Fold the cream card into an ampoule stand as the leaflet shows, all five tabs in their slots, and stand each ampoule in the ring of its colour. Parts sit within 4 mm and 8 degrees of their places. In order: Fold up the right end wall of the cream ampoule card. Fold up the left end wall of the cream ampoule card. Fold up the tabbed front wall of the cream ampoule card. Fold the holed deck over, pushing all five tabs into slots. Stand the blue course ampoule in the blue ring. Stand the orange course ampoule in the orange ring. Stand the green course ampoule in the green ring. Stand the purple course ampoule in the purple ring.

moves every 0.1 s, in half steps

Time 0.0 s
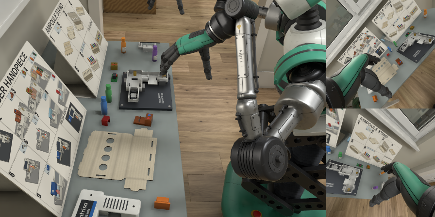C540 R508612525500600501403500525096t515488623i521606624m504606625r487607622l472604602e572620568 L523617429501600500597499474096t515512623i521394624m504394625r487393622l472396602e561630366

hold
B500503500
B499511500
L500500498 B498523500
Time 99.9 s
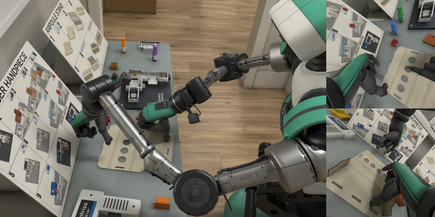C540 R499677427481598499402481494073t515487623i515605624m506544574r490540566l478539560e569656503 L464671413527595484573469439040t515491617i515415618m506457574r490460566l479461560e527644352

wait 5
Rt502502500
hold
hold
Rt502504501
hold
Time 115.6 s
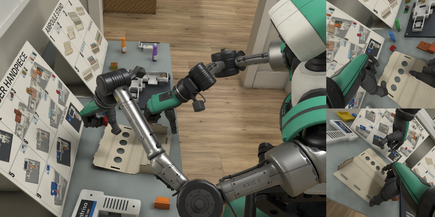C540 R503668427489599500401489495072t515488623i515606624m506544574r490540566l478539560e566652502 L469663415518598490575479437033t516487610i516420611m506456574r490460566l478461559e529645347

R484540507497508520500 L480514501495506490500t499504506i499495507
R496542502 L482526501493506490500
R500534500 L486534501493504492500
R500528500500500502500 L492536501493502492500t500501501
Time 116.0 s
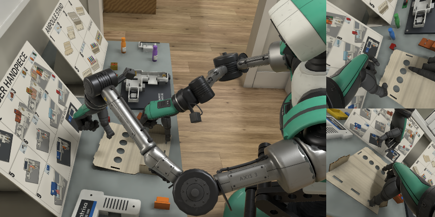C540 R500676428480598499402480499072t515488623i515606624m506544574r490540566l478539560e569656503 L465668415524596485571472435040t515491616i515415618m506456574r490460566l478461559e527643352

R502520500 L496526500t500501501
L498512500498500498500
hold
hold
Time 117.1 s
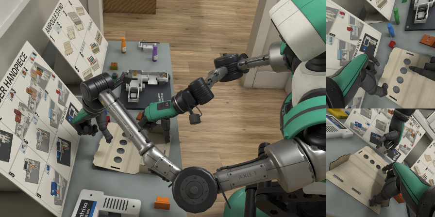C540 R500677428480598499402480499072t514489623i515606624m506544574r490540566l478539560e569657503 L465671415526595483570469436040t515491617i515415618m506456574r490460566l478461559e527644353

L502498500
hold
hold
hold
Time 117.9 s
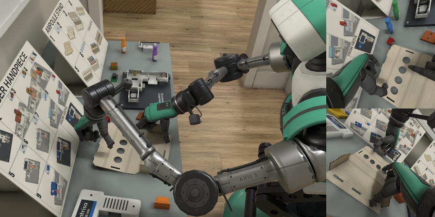C540 R500677427480598499402480498072t515488623i515606624m506544574r490540566l478539560e570657503 L466676414528594482570467437040t515491617i515415618m506456574r490460566l478461559e528646353

L516522497e505508488
L522510498498500500500
Rt503498499 L524502496
R502516500500500500500 L524500496
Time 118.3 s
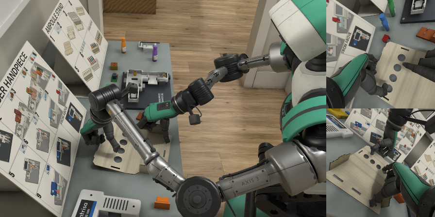C540 R500677428480598499402480498072t515488622i515606624m506544574r490540566l478539560e570657503 L471680413528594481570466438041t515491617i515415618m506456574r490460566l478461559e529648350

R498520500501500490500e496496498 L516500497502500500500
R494524500503500480500t503497498 L506500500502500502500
R494526500502500476500t502496498 L502502500504500502500
R496526500500500478500t502497499 L502500500504500504500i501500500
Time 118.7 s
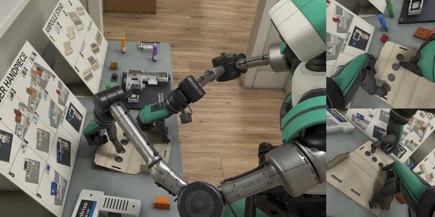C540 R499679428495600500400495498075t516485621i515606623m506544574r490540566l478539560e567655501 L472680413527595483571468437041t515491617i514414618m506456574r490460566l478461559e531649348

R500526500501500480500
R500528502501500482500 L500496500502500504500
R498530502501500484500i502498501 L502492500504502506500i501503500
Rt500500499i502496502 L504488498509502507500i501504501
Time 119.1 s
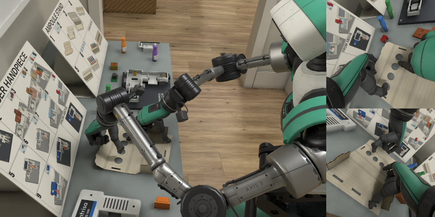C540 R499680427500600499400500498078t517484620i513609622m506544574r490540566l478539560e566654499 L473679413524596485572472436042t515491617i514412618m506456574r490460566l478461559e532650346

Rt499500500i503495502 L506486498511500509500
L510488497511500511500i501505500
Rt499500500i504494502 L514492497509500511500
Rt499501500i504493503 L518496497511500511500i501505499
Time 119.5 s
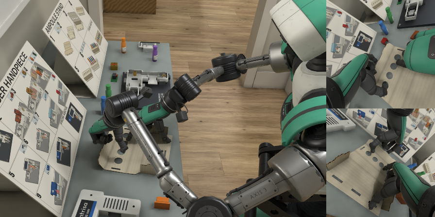C540 R499680427499600499400499498078t516483620i514609622m506544574r490540566l478539560e566655499 L475677413517598491574481435042t515491617i515412619m506456574r490460566l478461559e534652341

Rt498501500 L520500495511500511500
Ri504492503 L522502494511502509500i502507499
Ri504492503 L524502496509502507500i502508499
Rt498501500 L526504496i502509499
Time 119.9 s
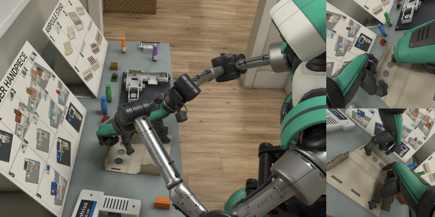C540 R499680427500600499400500498078t516483620i515608623m506544574r490540566l478539560e566655499 L480677412510599497574491434042t515491617i515412618m506456574r490460566l478461559e539655334

R502526502i504491503 L526508496504500504500
L524512496i502509499
Rt498501501 L520518497i502510499
Ri503490504 L516522499500502500500
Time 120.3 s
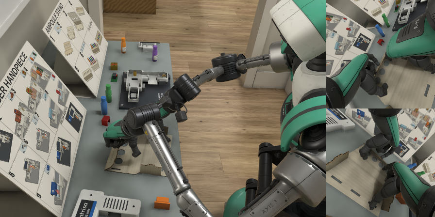C540 R499680428500600499400500499078t514484620i515608623m506544574r490540566l478539560e566655499 L484678412508600499575494434041t515491617i515414617m506456574r490460566l478461559e542656330

L512522499
Rt499501500i503489503 L508520497i501508500
Ri503489503
Ri503488503 Li500503500
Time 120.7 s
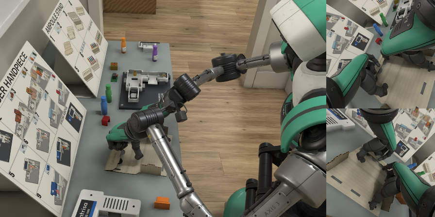C540 R499680427500600499400500499078t514484620i515608623m506544574r490540566l478539560e566655499 L485680412507600500574494433038t515491617i516420617m506456574r490460566l478461559e544657329

Ri503487504 Li500501501
Ri503485504 Li500500501
Ri503484505 Li500499501
Rt500501501 Li500498501
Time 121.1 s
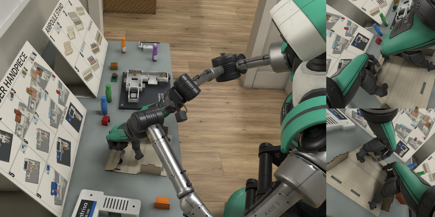C540 R499680428500600499400500499077t514484620i516607623m506544574r490540566l478539560e566655499 L486680412507600500574494433038t515492617i516420618m506456574r490460566l478461559e544657329

Ri502484505 Li500497501
Ri502484504 Li499496501
Li499496500
Rt501501500 Li499495500
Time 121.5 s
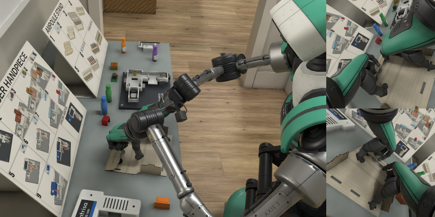C540 R498680428500600499400500499077t514483620i516607623m506544574r490540566l478539560e566655499 L486680412507600500574494433039t515491617i515418618m506456574r490460566l478461559e544657329

hold
Li500496500
hold
Li500497500
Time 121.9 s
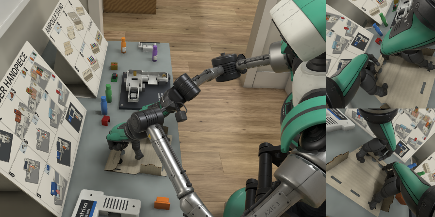C540 R498680428499600499400499498077t514484620i516607623m506544574r490540566l478539560e566655499 L486680412507600500574494433041t515491617i515415618m506456574r490460566l478461559e544657329

Li500497501
hold
Li500498501
hold
Rt501500500
Li500499500
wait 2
Li500500501
hold
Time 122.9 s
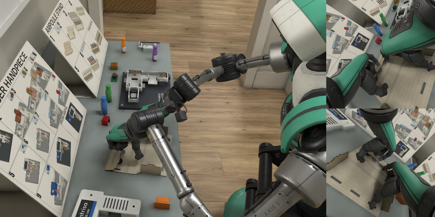C540 R498680428499600499400499498077t515484620i516607623m506544574r490540566l478539560e566655499 L486680412507600500574494433041t515491617i515414618m506456574r490460566l478461559e544657329

Ri501484504 L494502500
L490494501
L482488501498500496500i500500499
L474488502496500494500
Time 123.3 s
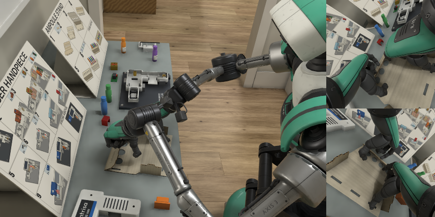C540 R498680427499600499400499498077t515484620i515607623m506544574r490540566l478539560e566655499 L483678412509600499574493433041t515491617i515414618m506456574r490460566l478461559e543656330

L472492504496500494500
L474494504496500496500i500501500
L478500504
L480502501
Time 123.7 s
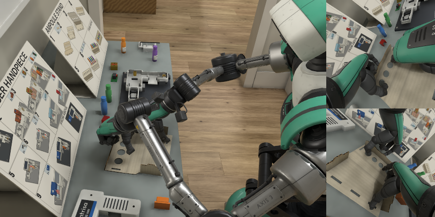C540 R498680427499600499400499498077t515484620i515607623m506544574r490540566l478539560e566655499 L479677412511599496574490433041t515491617i515415618m506456574r490460566l478461559e539655334

L480506501
L480506501
hold
L494504500
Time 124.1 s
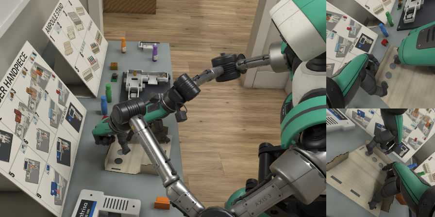C540 R498680427499600499400499498077t515484620i515607623m506544574r490540566l478539560e566655499 L476677413511599497574490433041t515491617i515415618m506456574r490460566l478461559e538654336

hold
hold
Ri502485504
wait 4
L496504500
hold
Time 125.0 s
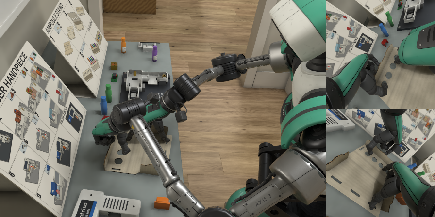C540 R498680427499600499400499498077t515484620i515607623m506544574r490540566l478539560e566655499 L476677413510599497574490434041t515491617i515415618m506456574r490460566l478461559e538655336

L496504500500500498500
hold
hold
Ri503484504
hold
hold
hold
hold
Ri502485504
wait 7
Rt500500501
hold
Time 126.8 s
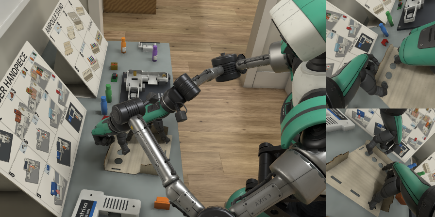C540 R498680428499600499400499498077t515484620i516607623m506544574r490540566l478539560e566655499 L476678413511599497574489434041t515491617i515415618m506456574r490460566l478461559e538654336

hold
Rt500501500
hold
Ri501484504
hold
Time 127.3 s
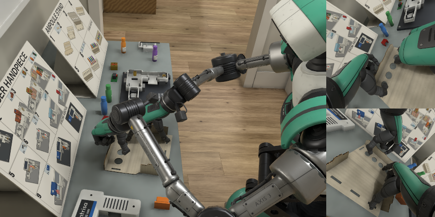C540 R498680427500600499400500498077t515484620i515607623m506544574r490540566l478539560e566655499 L476678412511599497574489434041t515491617i515415618m506456574r490460566l478461559e538654336

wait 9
Ri502484504
hold
hold
hold
hold
hold
hold
hold
L492476501502506500500
R504524502 L486452499502514502500t500498497i500502497
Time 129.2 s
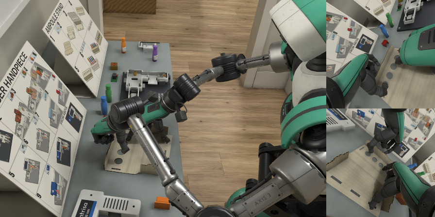C540 R498680427500600499400499498077t515484620i515607623m506544574r490540566l478539560e566655499 L475674413511599497572490431041t515491617i515415618m506456574r490460566l478461559e537654336

R504506502501500490500i503485504 L482450499504524502500t500496500i500504500
R504484502501500492500 L484470501504532500500t500499498i500502497
R506460500502498496500 L486488503506536498500t500497498i500502499
R510446495504494502500t500502502e484472499 L488496505506538498500t501491498i501508498m500500498r500499498l501499498
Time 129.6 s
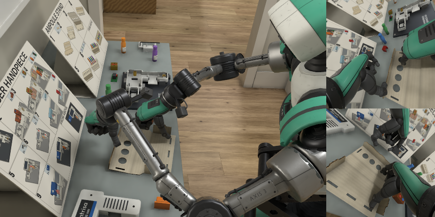C540 R499675428500600500400500497069t515484620i518593627m506544574r490540566l478539560e565653499 L472669413511599498555492417035t515488614i515419615m506456574r490460566l478461559e534651339

R523456488512484503500t500503503i498507499 L490502505506538498500t501497494i501503494m500500501r500500501l501500500
R537480483518476503500i497512497 L488504505506538498500t500499500i500502499m500501500r499500500
R545494479522470502500i498511497 L488508503504536498500t501493499i501507498m500500498r500500499l500500499
R546498477524468502500 L488506503504536498500t500500496i500501496m500499500r500500501l500500501
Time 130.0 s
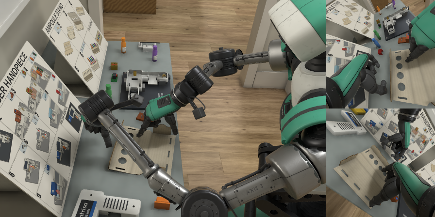C540 R505670425497599511401499483070t515488623i515601625m506544574r490540566l478539560e563649499 L470670414512599498534494406028t515483612i516424613m506457573r490460565l479461559e532649344

R548498476524468502500 L488506505506536498500t501500494m500500501r500500501l500500501
R551498478522470502500 L488504505506536498500t501500495m500500502l500500501
R549498478522470504500i500503499 L490506503504536498500i500504499
R549498478524468504500 L488508503504536498500t501495499i501505500
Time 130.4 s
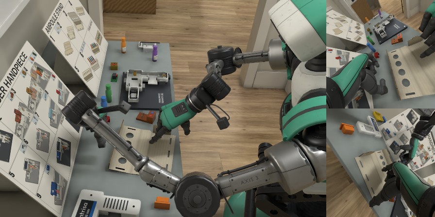C540 R516670421489595528409501459072t515487623i515604624m506544574r490540566l478539560e561647498 L467671414513599499505498400024t517480606i516426608m506457574r490460566l479461560e528645351

R549498478524468504500e487480489 L490520505504534496500t500496500
R549500478522470502500e487480489 L492534505503528492500i500503500
R545508481520472503500 L498550502501518490500i500502500
R539520483518476503500 L502556500499506490500t500499500
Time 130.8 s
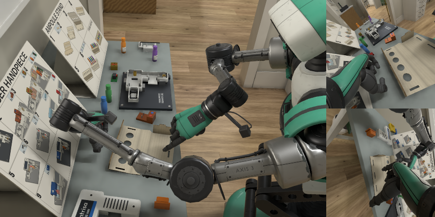C540 R525670417479589540419507441072t515487623i515605624m506544574r490540566l478539560e559643496 L466679415519598498488500401018t517477606i517430607m506456574r490460566l479461560e525642359

R525530490512486501500 L504548500i500502499m500500499
R510534495 L504534500t500496499i501505499m500500497r500500497l500500498
R502522500 L504518498t500500499i500501500m500500499r500499500l501500500
R500510500 Lt501500500i499498501m500500501r500500501
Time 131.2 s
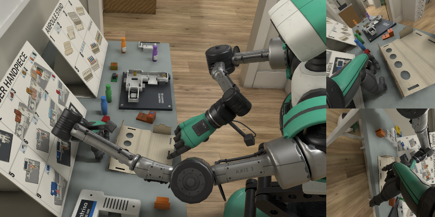C540 R527675416477588542422509439072t515487623i515605624m506544574r490540566l478539560e559645495 L467685415521598497488500401015t517475606i517433607m506457573r490460565l479461559e526644360

Lt500501501i499497501l500500501
hold
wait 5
R502498500 L502498502
hold
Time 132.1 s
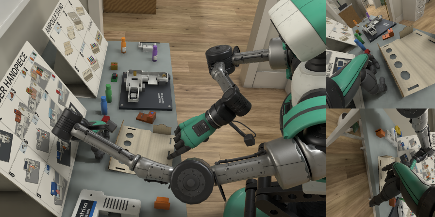C540 R527676416477588542422509439072t515487623i515605624m506544574r490540566l478539560e559645495 L467684415520598497488500401017t517475607i517431608m506456574r490460566l478461560e526644360

R502498500 L502498500
hold
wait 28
R504504502500498500500 L510500499
R508508503500496500500 L518502497500498500500
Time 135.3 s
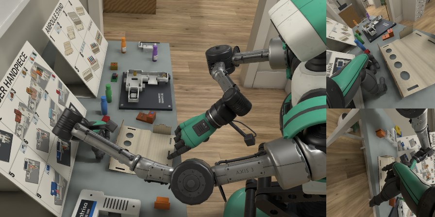C540 R528676416477588542422509438072t515487623i515605624m506544574r490540566l478539560e559645495 L468684415520598497488500401017t517475607i517431608m506456574r490460566l478461560e527645359

R508512501 L516502497
R504512500 L508500497
R502514500 L506502500
R502516500 L506502500
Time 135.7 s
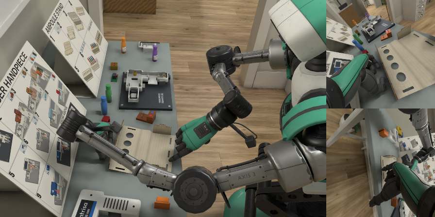C540 R528678416476588541423509437072t515487623i515605624m506544574r490540566l478539560e560646496 L470685414520598498489500401017t517475607i517431608m506456574r490460566l478461560e528647356

R502518500 L508500499e503500488
R502522502 L510502499
L512502497
R498518504i505501500 L514502499
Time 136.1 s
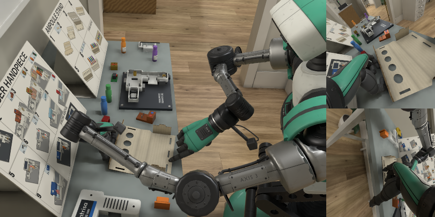C540 R529680416474588540423506437073t515487623i511606623m506544574r490540566l478539560e561647496 L473685414520598497489500401017t517475607i517431608m506456574r490460566l478461560e529648354

Ri506500501 L514488499
Ri507501501 L518476497
Ri508501501 L526464496
Ri509501501 L534456496t502501500
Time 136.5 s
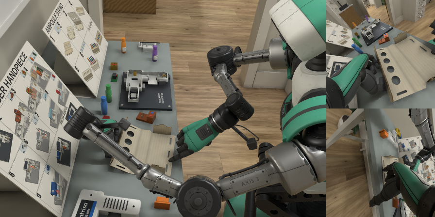C540 R529680416473588539423505436072t515487623i511605623m506544574r490540566l478539560e561647497 L475680414520598498490500401016t514475606i517430608m506456574r490460566l478461560e530649351

Ri509501501 L544454495500502500500t503501500
Ri510500501 L550456492500500502500t504501500i500501500
L554462492500500506500t504501501
Ri510499501 L554468492501500508500t504501501
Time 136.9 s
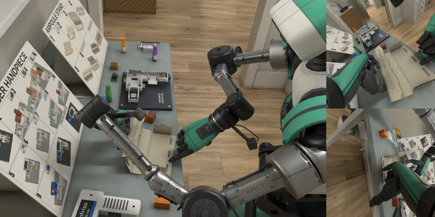C540 R529679416473588539423504437073t515487623i513606623m506544574r490540566l478539560e561647497 L485670413517598499490500401017t516475606i517431607m506456574r490460566l478461560e533650344

Ri510499501 L558476492501502508500
Ri511499501 L560482492501500508500t503501501
Ri511498502 L560492492501500508500
L556500492501500508500
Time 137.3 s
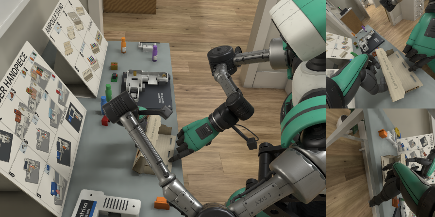C540 R529679416473588539422504437073t515487623i514607623m506544574r490540566l478539560e561647497 L497666412510599499490500401017t518476607i517431607m506456574r490460566l478461560e538653335

L552508492501500508500
L548514493501500508500t501501500
Ri510497501 L542520493500500506500
L536524495500500504500t500501500
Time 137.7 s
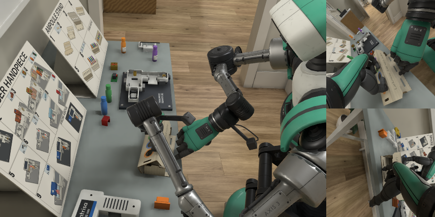C540 R529679416473588539422504437073t515487623i514606623m506544574r490540566l478539560e561647497 L507668411504600499489499401017t519476606i517431607m506456574r490460566l478461560e544656328

Ri511497502 L528526496502500504500t500500501
L522524496502500504500t499500501
L514520497500500504500i500499501
Ri511496502 L508516497500500504500e511498485
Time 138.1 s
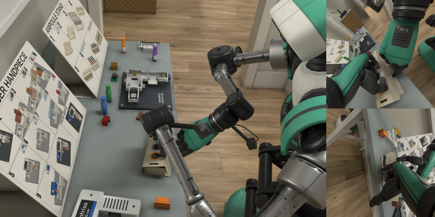C540 R529679416473588539422504437073t515487623i515606623m506544574r490540566l478539560e561647497 L512673410501600500490500401017t518476607i517431607m506456574r490460566l478461560e548657324

L504512500t499499500e507496489
L500508498
hold
Li499498501
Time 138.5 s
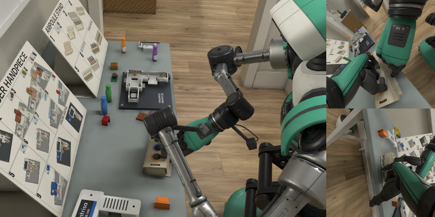C540 R529679416473588539422504438073t515487623i515606623m506544574r490540566l478539560e561647497 L513674410500600500490500401016t517475607i517431607m506456574r490460566l478461560e549657322

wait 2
Ri510495502
hold
Lt499501500i499498502
hold
Ri510494502
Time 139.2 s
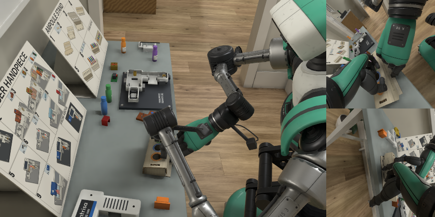C540 R529679416473588539422504438073t515487623i515606623m506544574r490540566l478539560e561647497 L513674410500600500490500401017t516476607i517431607m506456574r490460566l478461560e549657322

Ri510493502
Ri509492503 L498506500t501500500
Ri509491503
Ri509489504
Ri509487504
Ri509486504
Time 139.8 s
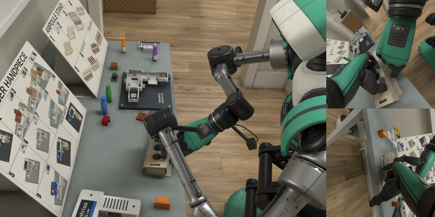C540 R528679416473588539422504437072t515487623i515605624m506544574r490540566l478539560e561647497 L513674410500600501490501401017t517476607i517431607m506456574r490460566l478461560e550657322

Ri509486504 Li499498503
hold
hold
Li499497502
hold
hold
Ri508486504
hold
hold
hold
Li499496502
hold
hold
hold
hold
hold
hold
Li499496503
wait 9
L500508500
L500510500
L500512500
L500514500
L500516500
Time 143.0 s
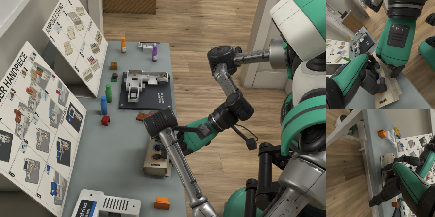C540 R528679416473588539422504437072t515487623i515605624m506544574r490540566l478539560e561647497 L513674410500600501490501401017t517476606i517431607m506456574r490460566l478461560e550657322

L500518500
hold
L500520500
L500522500
hold
Lt499500501
hold
hold
Li499495505
hold
hold
hold
Lt500499501
hold
hold
Li499494505
hold
hold
Li499494506
hold
hold
Ri507486504
Lt500500501i499493505
hold
Li498492505
Li498492506
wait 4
Li498491506
hold
hold
hold
Lt500501501
hold
hold
Li498490505
hold
hold
hold
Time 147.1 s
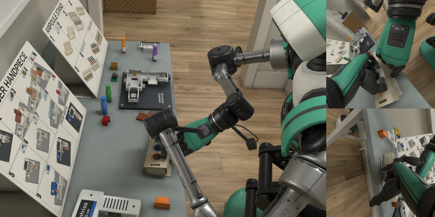C540 R528679416473588539422504437072t515487623i515605624m506544574r490540566l478539560e561647497 L513674410499600502490502401017t517475606i517431607m506456574r490460566l478461560e550657322

hold
Lt501502500
hold
Li498490506
Li498489506
hold
Lt500501501
hold
hold
hold
hold
hold
Li498488506
Ri508487504
hold
hold
hold
Lt500501502
hold
hold
hold
hold
Lt500502501
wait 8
Li498489506
Lt500503501
hold
hold
hold
hold
Lt500502501
hold
hold
hold
hold
hold
Lt500501500
Li498488506
hold
hold
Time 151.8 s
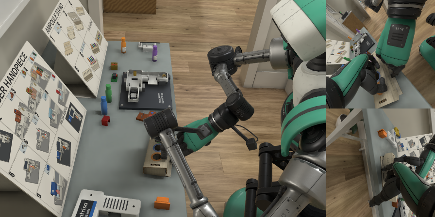C540 R528679416473588539422504438072t515487623i515604624m506544574r490540566l478539560e561647497 L513674410499600502490502401018t517476606i517430607m506456574r490460566l478461560e550657322

hold
hold
hold
Lt499500500
hold
hold
Lt501500500
hold
hold
Lt500499500
hold
hold
hold
Lt500500501
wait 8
Li498489506
hold
Lt500501500
hold
hold
Lt500501501
hold
hold
hold
hold
hold
hold
hold
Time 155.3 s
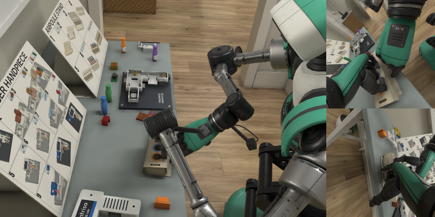C540 R529679416473588539422504438072t515487623i515605624m506544574r490540566l478539560e561647497 L513674410499600502490502401017t517476606i517430607m506456574r490460566l478461560e550657322

hold
hold
hold
hold
hold
Lt500502501
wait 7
Lt501502501
hold
hold
hold
hold
hold
L500518500
R502518504 L500512500
L500510500
R502516504 L500508502
R500518506510490493500 L500508502t499499499
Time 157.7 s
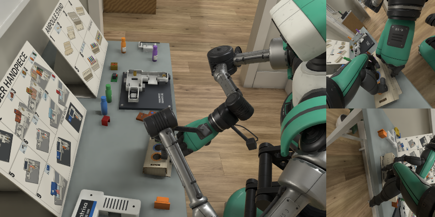C540 R528679416473588539422504438072t515487623i515604624m506544574r490540566l478539560e561647497 L513673410500600501490501401020t518477607i516429609m506456574r490460566l478461560e550657322

R499518510514478497500 Li499491504
R499518512516470499500
R497518514518468501500 Lt500499500i499494503
R495518512520466503500 Li499495502
